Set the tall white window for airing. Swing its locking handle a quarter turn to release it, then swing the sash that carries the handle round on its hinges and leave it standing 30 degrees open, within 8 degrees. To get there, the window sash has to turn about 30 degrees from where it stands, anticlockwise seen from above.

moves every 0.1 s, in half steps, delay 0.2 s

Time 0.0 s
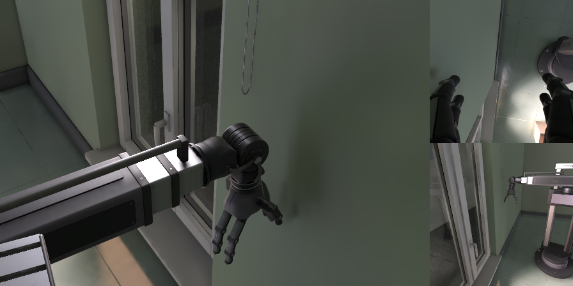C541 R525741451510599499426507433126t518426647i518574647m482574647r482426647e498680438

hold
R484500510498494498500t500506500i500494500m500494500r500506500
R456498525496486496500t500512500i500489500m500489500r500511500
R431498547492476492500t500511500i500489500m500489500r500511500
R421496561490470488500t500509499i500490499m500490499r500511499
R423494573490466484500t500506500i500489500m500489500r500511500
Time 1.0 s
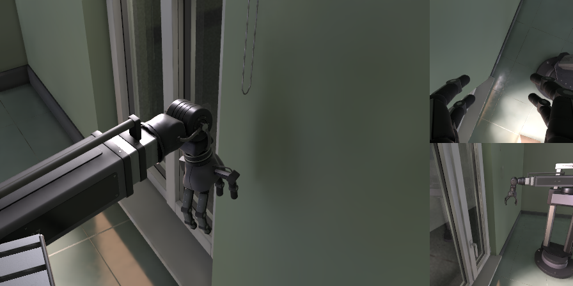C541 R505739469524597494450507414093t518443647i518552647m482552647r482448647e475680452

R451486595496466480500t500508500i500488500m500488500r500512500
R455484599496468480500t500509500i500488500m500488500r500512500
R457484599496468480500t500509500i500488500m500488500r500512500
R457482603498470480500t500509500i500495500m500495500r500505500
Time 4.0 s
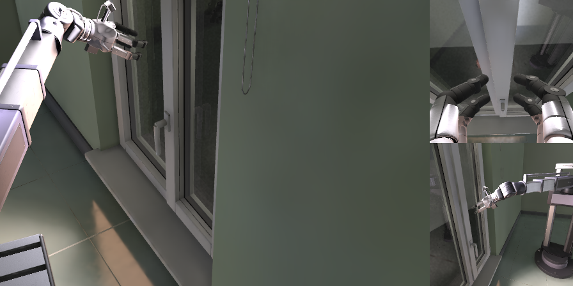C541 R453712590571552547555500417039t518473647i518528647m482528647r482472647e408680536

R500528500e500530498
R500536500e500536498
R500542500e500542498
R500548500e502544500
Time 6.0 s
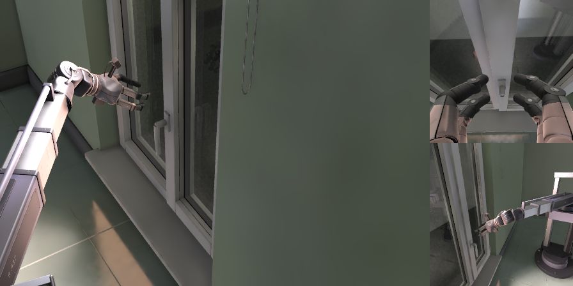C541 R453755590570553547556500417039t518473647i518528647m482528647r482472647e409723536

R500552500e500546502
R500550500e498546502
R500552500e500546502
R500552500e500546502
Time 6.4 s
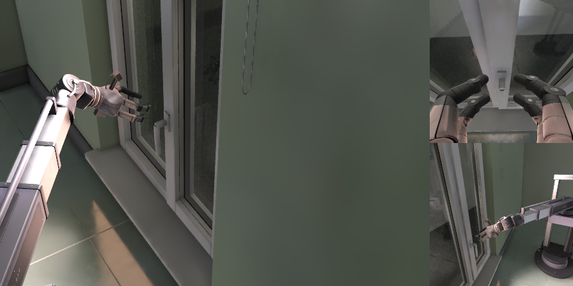C541 R453766590570553547556500417039t518473647i518528647m482528647r482472647e409733536

R500552500e500546502
R500554500e500546502
R500554500e500548502
R500554500e500546502
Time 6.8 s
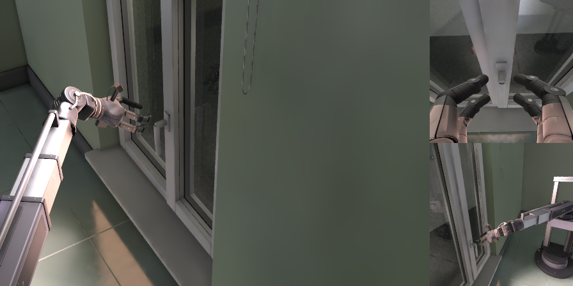C541 R453775590570553547556500417039t518473647i518528647m482528647r482472647e409743536

R500552500e498546502
R500554500e500546502
R500552500e500546502
R500554500e500548502
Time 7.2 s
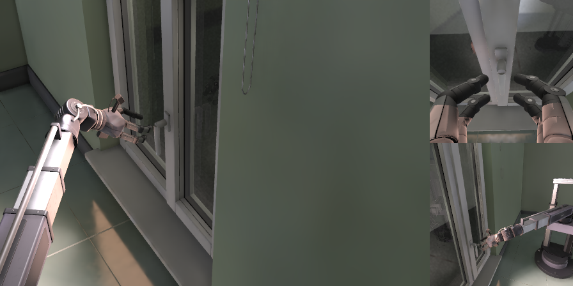C541 R453786590570553547556500417039t518473647i518528647m482528647r482472647e409753536

R500550500e498546502
R500552500e500546502
R500552500e500546502
R500548500e498546502
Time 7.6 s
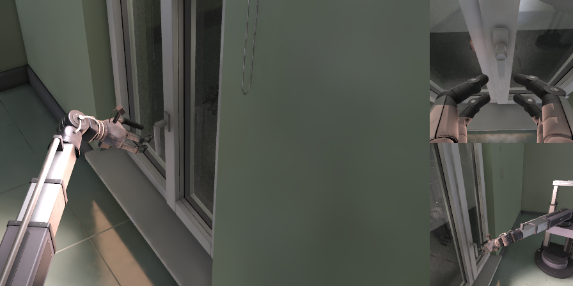C541 R453796590570553547556500417039t518473647i518528647m482528647r482472647e409763536

R500542500e496546500
R500534500e496538500
R500526500e498526500
R500516500e500516502
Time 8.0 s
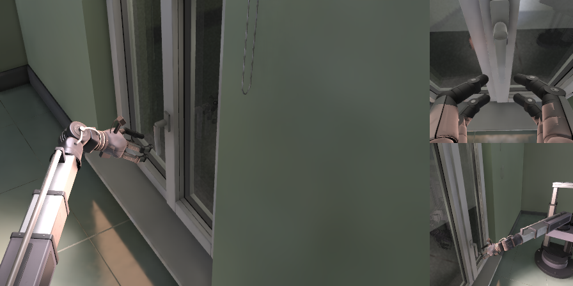C541 R453806590571552548556500417039t518473647i518528647m482528647r482472647e408775536

hold
hold
hold
R518502510t500501500i500499500m500499500r500501500
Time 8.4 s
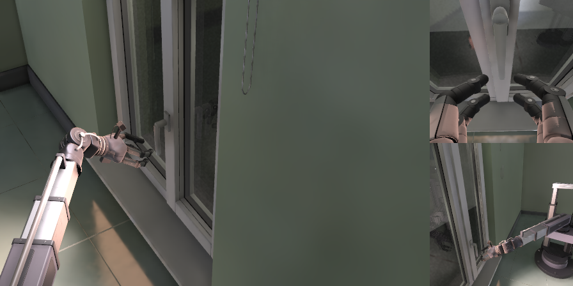C541 R453809590571552548556500417039t518473647i518528647m482528647r482472647e408777536

R538502522t500509498i500487497m500487497r500513497
R550502533t500503500i500498500m500498500r500503500
R546502533500500500500t500507499i500491498m500491498r500510498
R540502526t500498501i500503501m500503501r500497501
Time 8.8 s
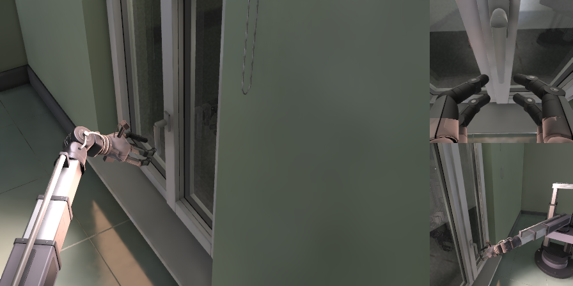C541 R457809592571552548556500417034t518475646i518525646m482525646r482475646e412777538

R530502520500500500500
R518500512
R510500508i500502501m500502501
R504500502
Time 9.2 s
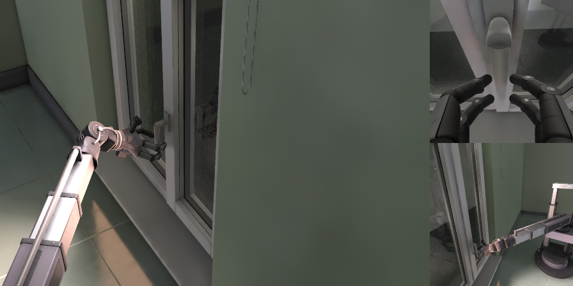C541 R465809598571552547556500417029t518477647i518523646m482523646r482478646e419777544

hold
hold
hold
Rt500505500i500495500m500495500r500504500
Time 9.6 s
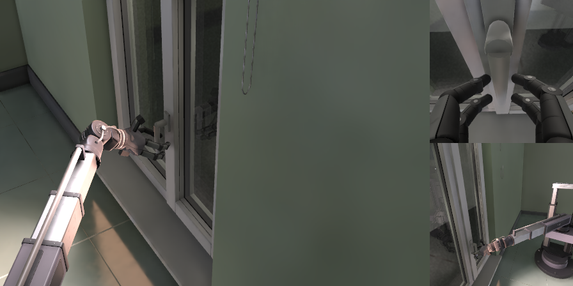C541 R466809598571552547556500417031t518476647i518524647m482524647r482477646e420777544

hold
Rt500505500i500495500m500495500r500505500
Rt500505500i500495500m500495500r500504500
Rt500505500i500495500m500495500r500504500
Rt500505500i500495500m500495500r500504500
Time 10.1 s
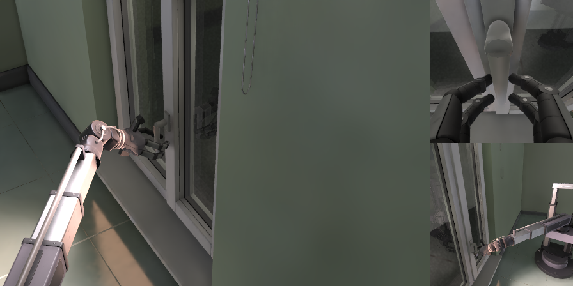C541 R466809598571552547556500417021t518482647i518519647m482519647r482481646e420777544

Rt500505500i500495500m500495500r500505500
Rt500505500i500495500m500494500r500505500
Rt500505500i500494500m500499500r500499500
Rt500505500i500494500m500500499r500499500
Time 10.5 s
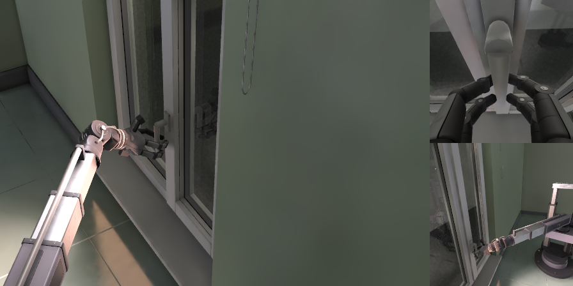C541 R466809598571552547556500417009t518488647i518513647m482515647r482484647e420777544

Rt500505500i500494500
Rt500501499i500498499m500496498r500503499
R502500498496500498500t500508496i500488494m500484494r500515495
R506500494488498492500t500518489i500473483m500468484r500530485
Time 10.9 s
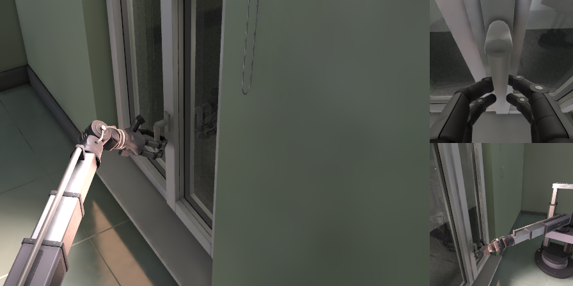C541 R466809598571552547556500417000t518494647i518508647m482515647r482484647e420777544

R508500488478496486500t500522487i500469479m500465480r500535480
R512498480472496482500t500522486i500469479m500466479r500536479
R516496474468496480500t500529479i500460467m500460469r500548466
R518494470466496478500i500460468m500460470
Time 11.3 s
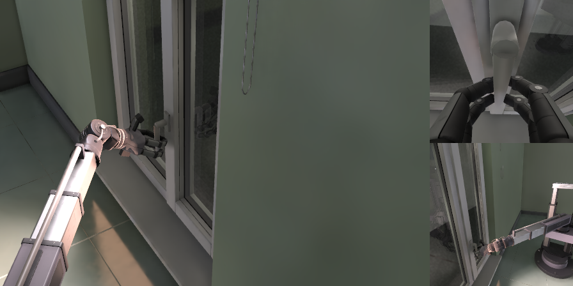C541 R467809598573552544557489419000t518495645i518505645m482509645r482482647e419777545

R516492472464496478500t500528480m500461470
R516490472464496478500r500548467
R514486472464496478500
R514484472464496478500
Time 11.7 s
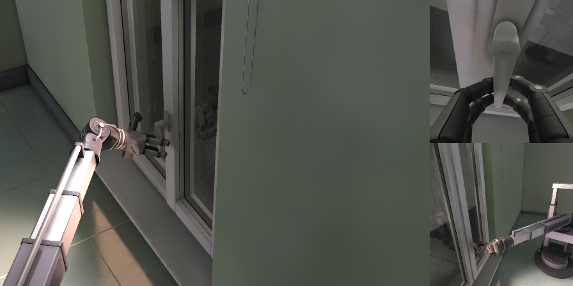C541 R470808593580550534556460427000t518496645i518505645m482508645r482482647e419777547

R514482476462496478500
R512482476462496478500m500461471
R510480478462496478500
R510478480464496480500
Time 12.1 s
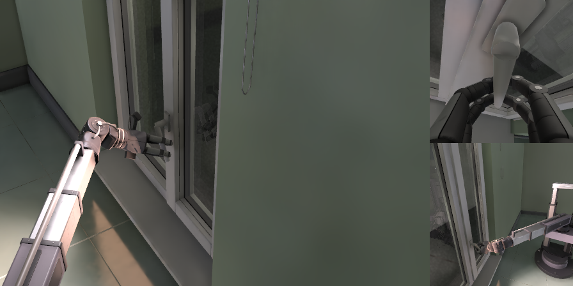C541 R473806590585546526552440439000t518496645i518505645m482508645r482482647e418777548

R508476482462496480500
R506470482462496480500m500462471
R504468484462496480500
R502470488462498480500
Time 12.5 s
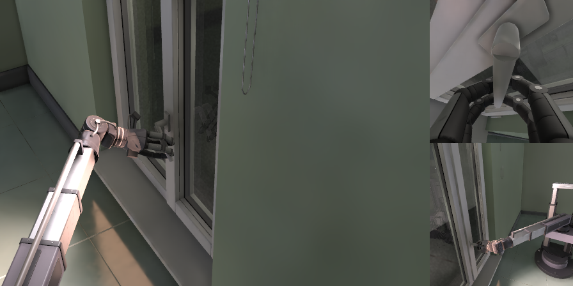C541 R475802586590540518544421457000t518496645i518505645m482507645r482482647e418777550

R500472492462498480500m500461469
R498472494462496482500
R498472494462496482500
R496472498462498484500i500461468m500461470
